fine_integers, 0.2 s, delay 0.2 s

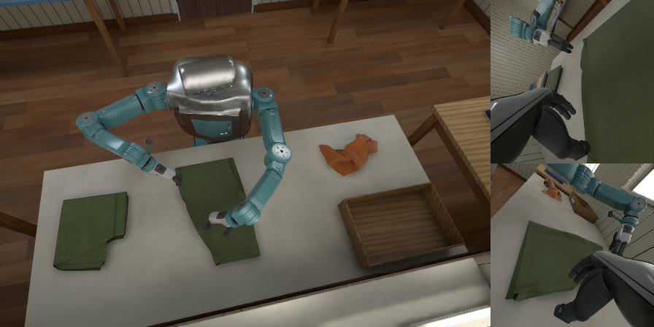R 488 -147 89, -6 0 -100, 37 93 -2, 55, tips 15 12 125, 21 82 125, 4 82 125. L 707 74 98, 37 -10 -93, 32 95 2, 55, tips 15 -12 124, 21 -82 125, 4 -82 125. Base. Camera 958 165 1208, -45 1 -89, -4 100 3
48824,-14653,8865,-5794,-30279,117,5533,1475,1171,12459,2141,8217,12549,375,8192,12544,70696,7424,9845,4466,27183,-569,5519,1521,-1183,12403,2110,-8193,12527,405,-8210,12548,0,0,0

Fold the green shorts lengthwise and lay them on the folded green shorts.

51893,-12172,9244,-9547,-29490,29,5862,1475,1014,12460,2142,8339,12549,376,8243,12545,65567,9554,10140,8353,27310,-447,5835,1524,-1059,12402,2109,-8260,12527,406,-8269,12549,-9,26,0
